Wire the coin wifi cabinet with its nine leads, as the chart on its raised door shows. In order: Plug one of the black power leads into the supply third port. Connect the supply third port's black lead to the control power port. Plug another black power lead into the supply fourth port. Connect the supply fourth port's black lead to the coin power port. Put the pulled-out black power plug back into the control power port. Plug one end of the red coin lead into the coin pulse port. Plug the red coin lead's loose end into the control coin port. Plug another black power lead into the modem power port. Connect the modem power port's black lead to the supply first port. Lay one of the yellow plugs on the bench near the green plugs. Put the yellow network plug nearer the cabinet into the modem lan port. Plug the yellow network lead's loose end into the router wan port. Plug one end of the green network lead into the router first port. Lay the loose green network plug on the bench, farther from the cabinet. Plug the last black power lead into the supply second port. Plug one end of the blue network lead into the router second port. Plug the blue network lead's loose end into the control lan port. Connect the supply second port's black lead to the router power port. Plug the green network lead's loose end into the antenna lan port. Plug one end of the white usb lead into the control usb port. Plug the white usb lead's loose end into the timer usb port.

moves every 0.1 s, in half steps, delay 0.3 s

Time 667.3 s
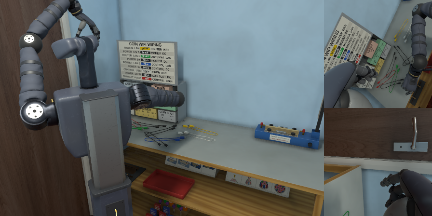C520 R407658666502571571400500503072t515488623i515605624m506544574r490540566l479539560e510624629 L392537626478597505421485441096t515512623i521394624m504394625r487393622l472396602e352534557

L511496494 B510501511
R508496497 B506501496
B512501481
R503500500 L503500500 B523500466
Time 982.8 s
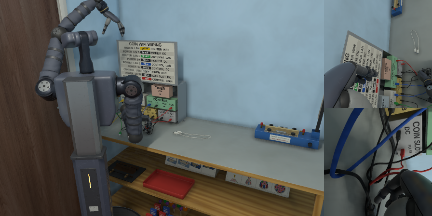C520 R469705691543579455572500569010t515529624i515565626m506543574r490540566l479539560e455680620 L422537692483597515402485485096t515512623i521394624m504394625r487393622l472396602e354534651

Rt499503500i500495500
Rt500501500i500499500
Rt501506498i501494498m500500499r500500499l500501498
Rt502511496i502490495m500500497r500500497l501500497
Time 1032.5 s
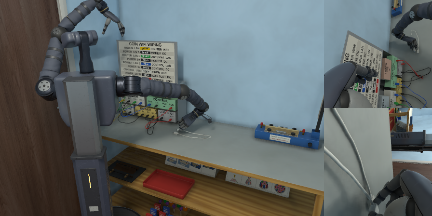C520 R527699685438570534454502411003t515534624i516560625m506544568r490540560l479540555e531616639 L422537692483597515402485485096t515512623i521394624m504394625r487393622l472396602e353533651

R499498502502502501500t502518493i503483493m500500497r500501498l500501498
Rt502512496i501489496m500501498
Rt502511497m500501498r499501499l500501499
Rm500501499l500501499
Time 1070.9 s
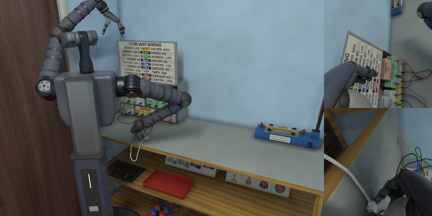C520 R458705673540571558418500557009t515532625i516566625m507545563r490542556l478541551e529630633 L422537692483597515402485485096t515512623i521394624m504394625r487393622l472396602e354533651

Rm499500505r500500503l501499504
R500496500m499500502r500500502l501499504
R498490499m500500502r500500502
R498480499500498500500r500500502
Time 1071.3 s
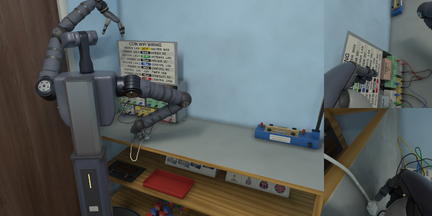C520 R458705673540571558418500557017t515524624i515570625m507543572r490540562l478539557e529630633 L422537692483597515402485485096t515512623i521394624m504394625r487393622l472396602e354533651

R500466497500494500500r500500502
R501454493500484500500r500500502
R502448491500472500500
R502450491500468500500
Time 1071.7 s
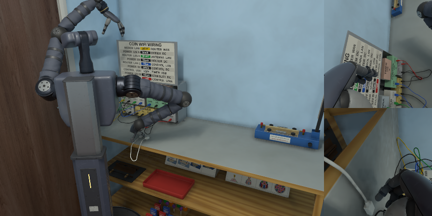C520 R457702672539571559417500556017t515524625i515570625m507543573r490540564l479539559e530627632 L422537692483597515402485485096t515512623i521394624m504394625r487393622l472396602e354533651

R502456491500470500500
R501474493500476500500
R500496497500482500500
R500508500500490500500
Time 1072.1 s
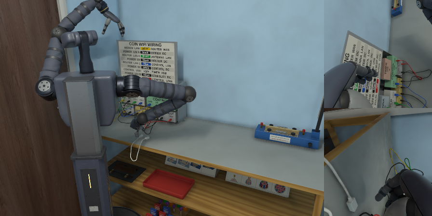C520 R457692671527571565408500539017t515524625i515570625m507543574r490540566l479539559e537615622 L423537692483597515402485485096t515512623i521394624m504394625r487393622l472396602e354533651

hold
hold
hold
R502496507t500498500i500501500
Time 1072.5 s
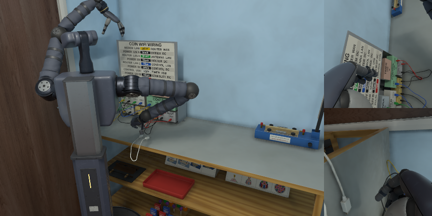C520 R457691670520571568404500528017t515524625i515570625m507543574r490540566l479539559e538612620 L422537692483597515402485485096t515512623i521394624m504394625r487393622l472396602e354533651

R504494520
R510492543
R517490565499498502500
R527486587496496502500
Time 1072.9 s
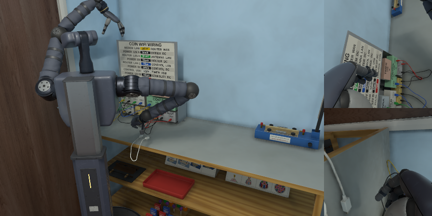C520 R458690672520571568404500529019t514523625i515571625m507543574r490540566l479539559e538612620 L422537692483597515402485485096t515512623i521394624m504394625r487393622l472396602e354533651

R531482586496496502500
R528478519496498502500
R523478440496498502500
R518486394496496502500
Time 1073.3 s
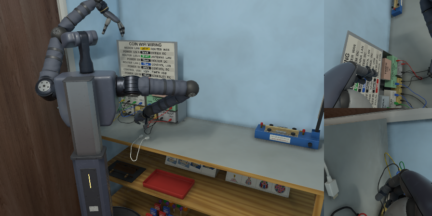C520 R463687689518572567404500526020t514522625i515571625m507543574r490540566l479539559e538609621 L422537692483597515402485485096t515512623i521394624m504394625r487393622l472396602e354533651

R511494387496496502500
R506512407496498502500e502478443 Le501500498
R504528435496498502500e500494473
R503530469
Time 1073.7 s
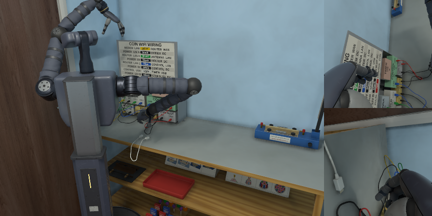C520 R467684671516575565403500524020t514522625i515571625m507543574r490540566l479539559e540601605 L422537691483597515402485485096t515512623i521394624m504394625r487393622l472396602e354533651

R502524489
R500514500
hold
hold
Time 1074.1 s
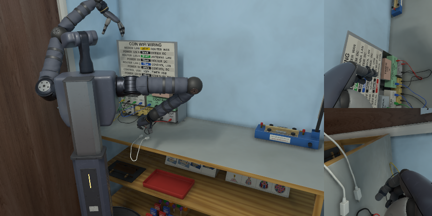C520 R467690662515576564403499523020t514522625i515571625m507543574r490540566l479539559e540600603 L423537692483597515402485485096t515512623i521394624m504394625r487393622l472396602e354533651

hold
R502506501
R500516503
R502534504501502498500
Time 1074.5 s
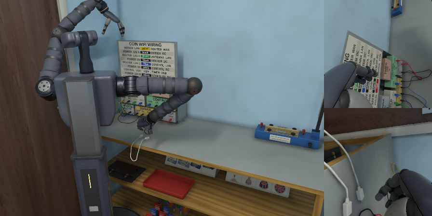C520 R467690662515576564403499523020t514522625i515571625m507543574r490540566l479539559e540601604 L422537692483597515402485485096t515512623i521394624m504394625r487393622l472396602e354533651

R500548506
R499554504501502498500
R500548506501504498500e493536536
R500536503
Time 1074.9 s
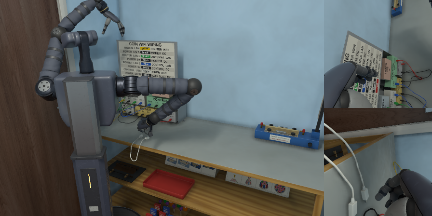C520 R468698663516575564403500524020t514522625i515571625m507543574r490540566l479539559e540605610 L422537692483597515402485485096t515512623i521394624m504394625r487393622l472396602e354533651

R500524500
R500512503501500498500
R500506500
R500502500
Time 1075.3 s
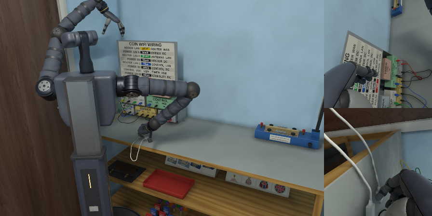C520 R468705664517575564403500526020t514522625i515571625m507543574r490540566l479539559e538611616 L422537692483597515402485485096t515512623i521394624m504394625r487393622l472396602e354533651

hold
R500500500
hold
Rt500505500i500496500
R502500501493492502500t500506500
R503500500489484504500i500495500
R504500501493488502500t500505500i500495500
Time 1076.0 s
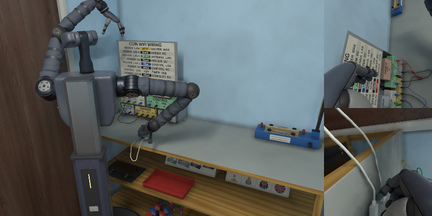C520 R468706664518575564403500526020t514522625i515571625m507543574r490540566l479539559e538612617 L422537692483597515402485485096t515512623i521394624m504394625r487393622l472396602e354533651

Rt501505500
Rt501505500i501495500
Rt501505500i501494500
Rt501506500i501494500
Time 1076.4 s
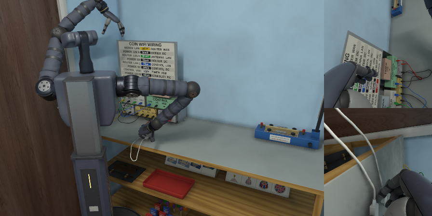C520 R468706664512578562402500519011t514529625i515566625m507543574r490540566l479539559e539609615 L422537692483597515402485485096t515512623i521394624m504394625r487393622l472396602e354533651

R501500498t501505498i501494498
R501494498t502514495i503484494m500500498r500501498l500501498
R500482500t502523490i504476490m500500497r500500497l501500497
R500458506t502516494i502486495m500500497r500500497l501500497
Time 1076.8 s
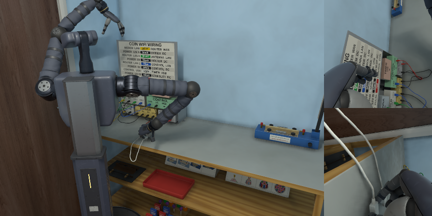C520 R468706664512578562402500519005t515533625i515563626m507543574r490540566l479539559e539609615 L422537692483597515402485485096t515512623i521394624m504394625r487393622l472396602e354533651

R502438513500502500500t502512496i502490497m500500497r500500497l501500497
R511430539503508500500m500500497r500500497
R518432568504512498500m500500497r500500497l500500498
R525448590504514498500m500500497r500500497l500500498
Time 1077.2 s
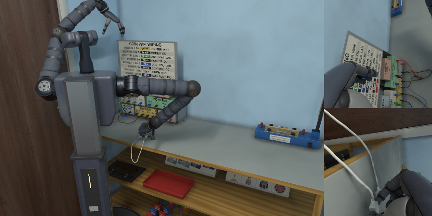C520 R468700665512578562402500519002t514534624i516560625m507543571r490540563l479539556e540604609 L423537692483597515402485485096t515512623i521394624m504394625r487393622l472396602e354533651

R528464602504514498500t502513496i501488496m500500497l500500498
R532476607504514498500t502516495i502485495m500500497r500501498l500501498
R532478607504512498500t502512497i501490497m500500497r500501498
R532480607504512498500t502513496i502488496m500501498l500501499
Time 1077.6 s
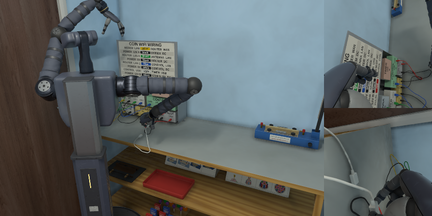C520 R473687680518576562404501527003t515534624i516561625m507543567r490540559l479539554e540602609 L422537692483597515402485485096t515512623i521394624m504394625r487393622l472396602e354533651

R533478605504514498500t503516495i503486495m500501498r499501499l500501499
R534472604504514498500t503514495i502487496r499501499
R536462592504514498500t503516494i502486495m500501499l500501499e493496542
R540452558506514500500t502514495i501488496r500501499e499484513
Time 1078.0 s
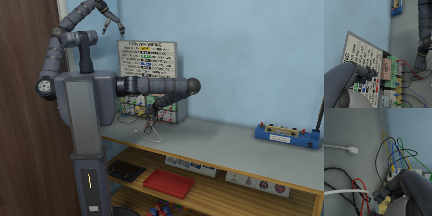C520 R480683703525574562407501536003t514534624i516560625m507544564r490541557l479541552e539605618 L422537692483597515402485485096t515512623i521394624m504394625r487393622l472396602e354533651

R541450525506512500500t502511496i501489496
R535480517504510498500t503513496i502488496r500502499
R527510526t503512497i502490497
R516520527
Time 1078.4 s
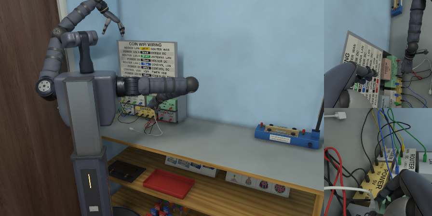C520 R489673720532572562411500546004t515534624i516561625m507545562r490542556l478542551e538603622 L422537692483597515402485485096t515512623i521394624m504394625r487393622l472396602e354534651

R508512518500502500500t502512496
R502504507
hold
hold
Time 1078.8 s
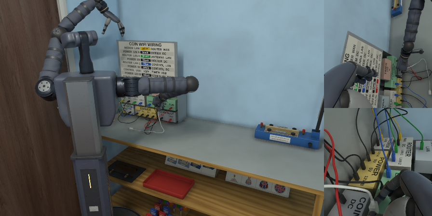C520 R494675724534571561412500548004t515534624i516561625m507545562r490543556l478542551e537604624 L423537692483597515402485485096t515512623i521394624m504394625r487393622l472396602e354533651

hold
R500502500
hold
hold
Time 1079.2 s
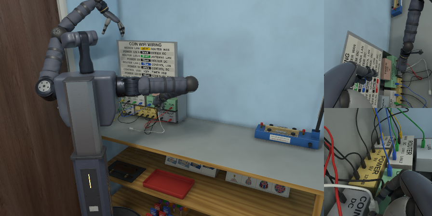C520 R494675725534571561413500549004t515534624i516561625m507545562r490543556l478542551e537604625 L422537692483597515402485485096t515512623i521394624m504394625r487393622l472396602e354533651

R502500501500492500500
R505500504500482500500
R508500507500478500500
R508500507500482500500
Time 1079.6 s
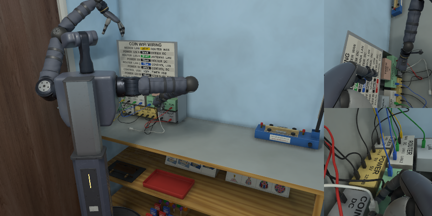C520 R494676725534571562412500548004t515534624i516561625m507545562r490543556l478542551e537604625 L422537692483597515402485485096t515512623i521394624m504394625r487393622l472396602e354533651

R508498509501490498500
R505498510
R502500507
R499500504
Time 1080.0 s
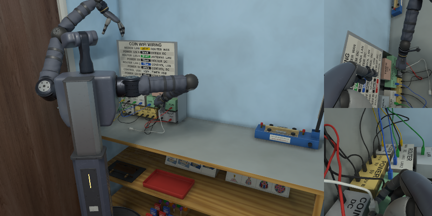C520 R495676726526571566407500536004t515534624i516561625m507545562r490543556l478542551e537600627 L423537692483597515402485485096t515512623i521394624m504394625r487393622l472396602e354533651

R496500505
R496500505
R500502503
R506502500t501513496i501488496
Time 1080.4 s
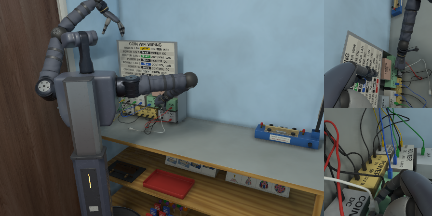C520 R495675727526571566406501535004t516534624i516561625m507545562r490543556l478542551e537599628 L422537692483597515402485485096t515512623i521394624m504394625r487393622l472396602e354533651

R510500498t502516495i502485495
R511498496t502518493i502482493
R507496501t503521492i503480492
R503496503t503523490i504477490
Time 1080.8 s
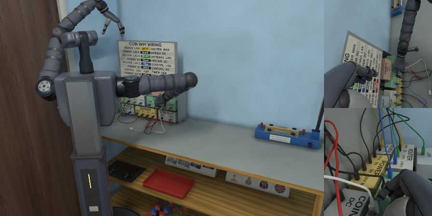C520 R496676727525571566406501535003t515535624i516561625m507545562r490543556l478542551e537599628 L422537692483597515402485485096t515512623i521394624m504394625r487393622l472396602e354533651

R503498505500500500500t504525489i505475489
R506502505
Rt503522491i501477490
Rt504525490i505475489
